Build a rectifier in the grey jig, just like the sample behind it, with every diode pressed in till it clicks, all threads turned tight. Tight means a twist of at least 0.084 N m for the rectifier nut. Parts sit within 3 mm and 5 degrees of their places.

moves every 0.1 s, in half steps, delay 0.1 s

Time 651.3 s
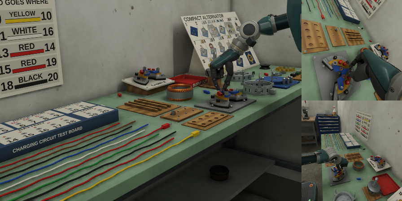C515 R562579575501600500401501515002t514535624i516558626m507545563r490542557l478541552e660507548

R500500492500566500500e512512491
R500500492502572500500e507536488
R500500492502580500500e495552488
R500498492502586500500e482560491
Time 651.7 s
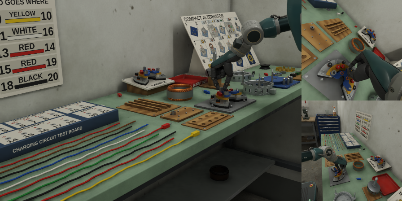C515 R562579574501600500422501562002t514535624i516558626m507545563r490542556l478542551e661513546

R498500492502600500500
R498500494502612500500
R498498494502604500500
R498498494502586500500e428548502
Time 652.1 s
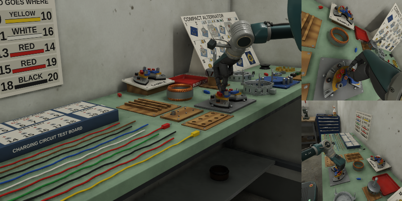C515 R562579574500600500476500597002t515535624i516558626m507545563r490542556l478542551e654524546

R500498496502554498500
R500498496500524498500t502508498i501491497
R500498496500504500500t501503499i501497499
R498498496500494500500t500499500i500501500
